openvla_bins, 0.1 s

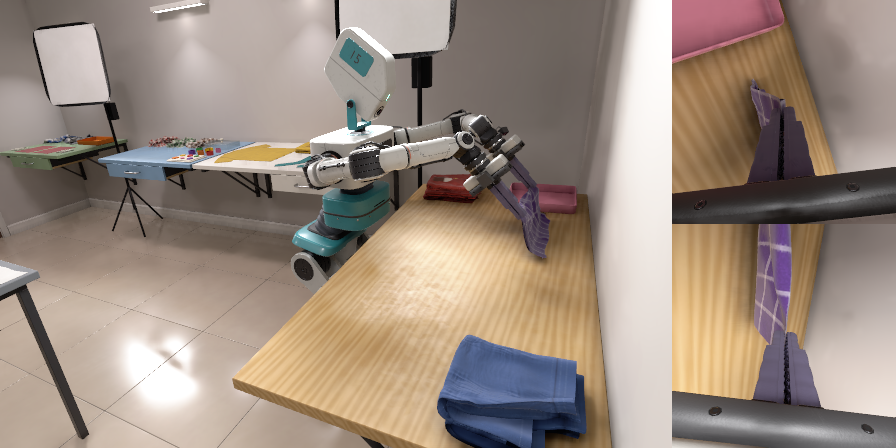R 522 -30 1172, 64 77 -4, 59 -53 -61, 2. L 653 -131 1383, 64 76 -4, 49 -45 -75, 2. Base. Camera 1369, -8 -92 -38

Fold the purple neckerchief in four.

120 130 134 129 128 129 10 120 130 134 129 128 129 5 128 128 128
